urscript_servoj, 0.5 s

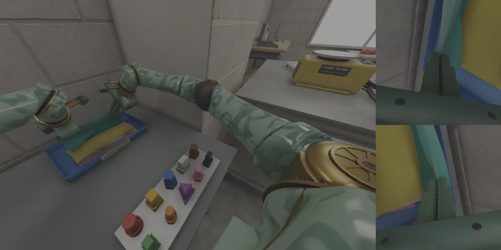R joints 104 27 -80 55 -104 64 -100, 788 -160 110, 51 43 -74, 78 14 61, 2. L joints 120 -3 -114 53 -121 74 -39, 757 15 106, 61 8 -79, -78 -13 -61, 2. Torso joints 176. Base. Camera 205 -60 417, 55 -54 -63, -70 -71 0
servoj([1.8067, 0.4669, -1.3925, 0.9561, -1.8177, 1.1211, -1.7415]) # right
rq_move(251) # right
servoj([2.0926, -0.0493, -1.9891, 0.9183, -2.1033, 1.2835, -0.6768]) # left
rq_move(251) # left
set_torso([0.176])
set_base([0.000, 0.000, 0.0000])

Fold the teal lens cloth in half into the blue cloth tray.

servoj([1.7755, 0.5417, -1.4213, 1.0961, -1.8357, 1.1449, -1.6597]) # right
rq_move(255) # right
servoj([2.0828, -0.0181, -1.9943, 1.0317, -2.0959, 1.3126, -0.6221]) # left
rq_move(255) # left
set_base([0.000, 0.000, -0.0001])
